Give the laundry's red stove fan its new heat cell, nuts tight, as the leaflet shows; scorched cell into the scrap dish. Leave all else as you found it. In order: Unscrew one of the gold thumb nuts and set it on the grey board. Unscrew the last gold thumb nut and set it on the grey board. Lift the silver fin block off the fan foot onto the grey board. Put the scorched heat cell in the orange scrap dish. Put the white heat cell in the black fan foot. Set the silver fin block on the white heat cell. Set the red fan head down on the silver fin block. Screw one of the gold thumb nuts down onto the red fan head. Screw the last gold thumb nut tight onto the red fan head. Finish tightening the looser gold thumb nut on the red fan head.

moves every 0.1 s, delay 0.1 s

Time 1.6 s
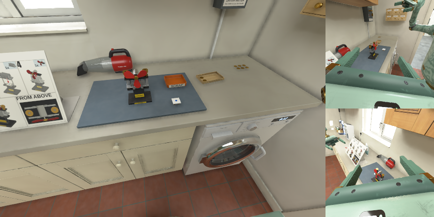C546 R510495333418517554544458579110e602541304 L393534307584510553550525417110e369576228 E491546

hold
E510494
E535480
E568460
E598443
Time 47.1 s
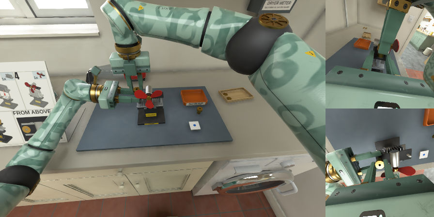C546 R474569342500600500598500520023e539520309 L476575343599514507508500400031e401591273 E495546

R500500499499439499500e499498498
R500500499500438500500
R500500499500439500500
R500500499499438500500
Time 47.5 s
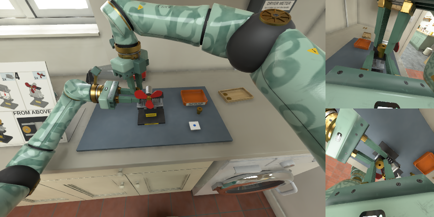C546 R474569342500600500545500589023e538519309 L476575343599514507508500400031e401591273 E495546

R500500499499439500500
R500500499500438500500
R500500499500438500500
R500500499499439499500
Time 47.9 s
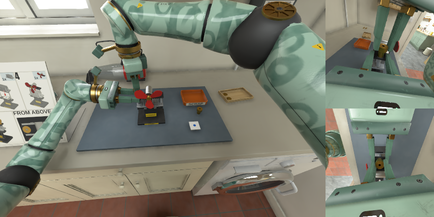C546 R474569342500600500458499591023e538516308 L476575343599514507507500400031e401591273 E495546

R500500499499439499500
R500500499499438500500
R501500499499439500500
R501500499500456499510
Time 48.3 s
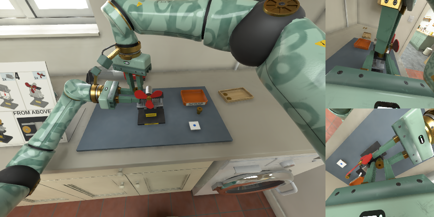C546 R474569342499600500403499525023e538515308 L476575343599514507507500400031e401591273 E495546

R501500499500486499508e499503501
R500500499500518500500
R500499500500543500500
R500498499500557500500
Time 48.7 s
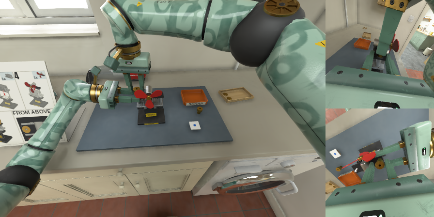C546 R474569342500600500402500518031e538515307 L476575343599514507507500400031e401591273 E495546

R500499499500561500500
R500500500500561500500
R500500500501561500500
R500499499501561500500
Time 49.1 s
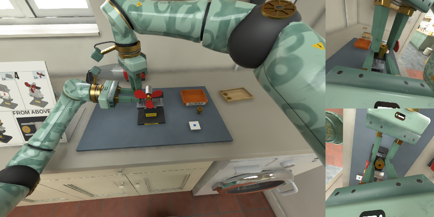C546 R474569342500600500451501587031e538516308 L476575343599514507507500400031e401591273 E495546

R501499499501561500500
R501499499500561500500
R500500500501562500500e502507503 Le501500500
R500500500501561500500
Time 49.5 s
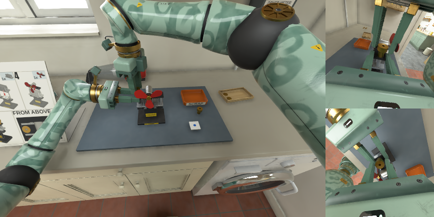C546 R474568342500600500538500593031e538517308 L476575343599514507507500400031e401591273 E495546

R500500499501561500500
R500499499500561500500
R500499499500561500500
R500499499501561500500
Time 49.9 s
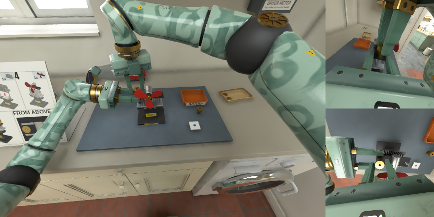C546 R474569342500600500596500528031e538519309 L476575343599514507507500400031e401591273 E495546

R501500499501562500500
R500500499501561500500
R500500499500561500500e499509502
R500499499500561500500
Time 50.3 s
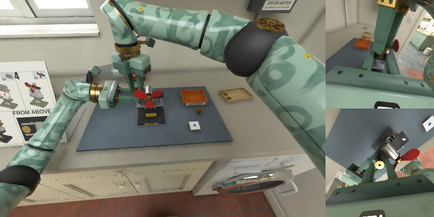C546 R474569342500600500582500443031e538521309 L476575343599514507507500400031e401591273 E495546

R501499500500562500500
R500500500501562500500
R500500499501561500500
R500500499500561500500
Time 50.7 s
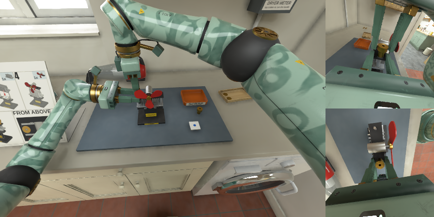C546 R474569342500600500506500400031e538525310 L476575343599514507507500400031e401591273 E495546

R500499499500561500500
R500499499500543500469
R500500499500514500500
R500500499500482500500
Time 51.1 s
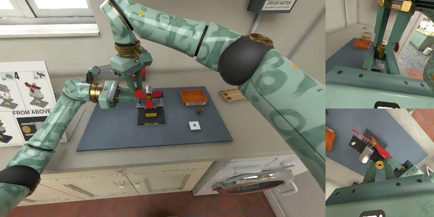C546 R474569342500600500439500420024e538527310 L476575343599514507507500400031e401591273 E495546

R500500499500457500500
R501500499500443500500e502496500
R501500499500439500500
R501500499499439500500
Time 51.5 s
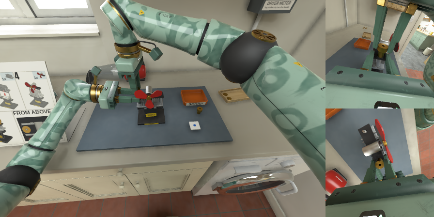C546 R474569342500600500499500400024e538526310 L476575343599514507507500400031e402591273 E495546

R501500499500439500500
R501500499500439499500
R501500499500438499500
R501500499500438500500
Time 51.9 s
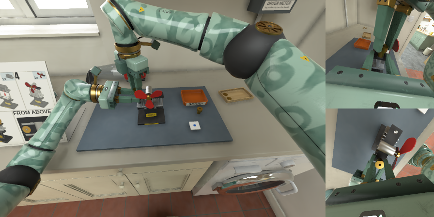C546 R474569342500600500577500436024e539523310 L476575343599514507507500400031e402591273 E495546

R501500499500439500500
R501500499500440499500
R500500500500439499500e497498499
R500500500500438499500
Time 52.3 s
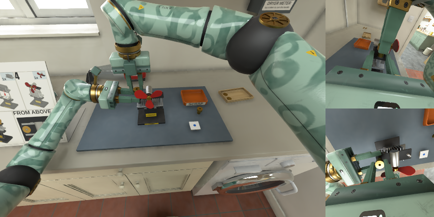C546 R474568342500600500598500520024e539520309 L476575343599514507507500400031e402591273 E495546

R500500500500438500500
R500500499500438500500
R500500499500439500500
R500500499499439500500
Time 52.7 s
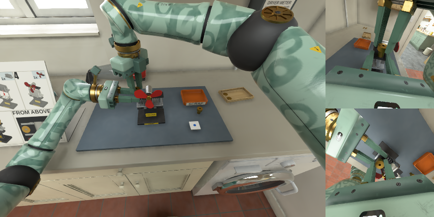C546 R474568342500600500545500589024e538518308 L476575343599514507507500400031e401591273 E495546

R500500499499438500500
R500500499500439500500
R500500499500439500500
R501500499500438499500
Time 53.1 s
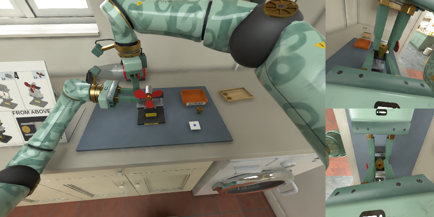C546 R474568342500600500459500591023e538516308 L476575343599514507507500400031e401591273 E495546

R501500499500439499500
R501500499499439500500
R501500499499439499500
R501500499500452499500
